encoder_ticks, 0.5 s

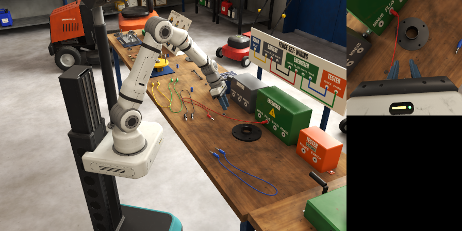R joints -50 25 113 -39 36 91, 464 348 961, 42 -8 -91, -18 -98 0, 28. Torso joints 495. Base. Camera 608 -1095 1801, -24 82 -53, 96 26 -5
1483,2331,3331,1604,2454,3081,28,495,0,0,2048

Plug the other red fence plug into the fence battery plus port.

1324,2409,3230,1700,2664,3445,28,495,0,0,2048
